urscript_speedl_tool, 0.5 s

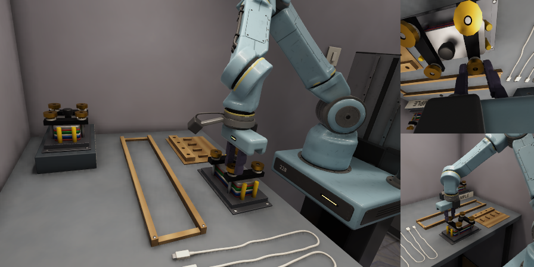R 94 230 465, 0 100 1, 43 1 -90, 27. Camera 318, 4 34 94, 99 -11 0

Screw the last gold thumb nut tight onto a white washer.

speedl(in_tool([0.011, 0.005, -0.001, 0.00, 0.01, 0.98]), a=5)
rq_move(191)
